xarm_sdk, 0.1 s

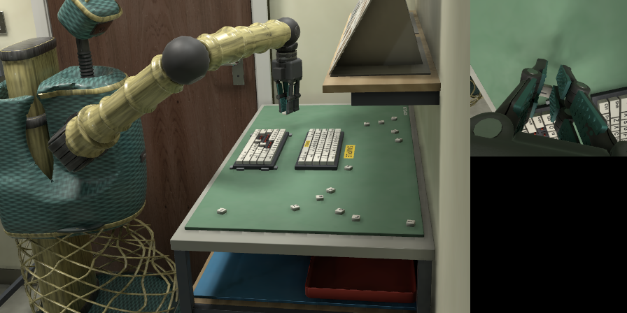R 684 9 80, 0 1 -100, 80 -59 0, 16. Base. Camera 805 -1936 600, -14 93 -33, 99 13 -7
arm.set_servo_cartesian([684.1, 9.0, 79.7, -179.9, -0.3, 53.6])
arm.set_gripper_position(118)
base.move(0.0, 0.0, 0.0)

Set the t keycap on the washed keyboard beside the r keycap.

arm.set_servo_cartesian([683.0, -25.1, 81.1, -180.1, 0.1, 30.1])
arm.set_gripper_position(74)
